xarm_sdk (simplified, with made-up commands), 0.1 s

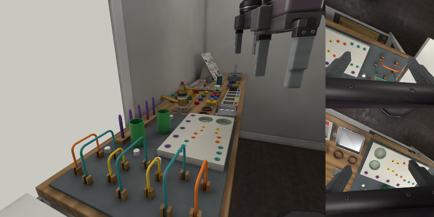R 423 -153 308, 0 0 -100, -18 98 0, 110. L 480 178 272, 0 0 -100, 0 100 0, 110. Base. Camera 646 517 327, 13 -93 -33, -99 -12 -5
right.set_servo_cartesian([423.4, -152.6, 307.7, -180.0, -0.2, -169.7])
right.set_gripper_position(850)
left.set_servo_cartesian([480.2, 178.2, 271.6, 180.0, -0.1, -180.0])
left.set_gripper_position(850)
base.move(0.0, 0.0, 0.0)

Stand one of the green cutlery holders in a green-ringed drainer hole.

right.set_servo_cartesian([430.7, -156.5, 303.1, -180.0, -0.2, -155.7])
left.set_servo_cartesian([480.4, 178.0, 271.2, 180.0, -0.1, -180.0])
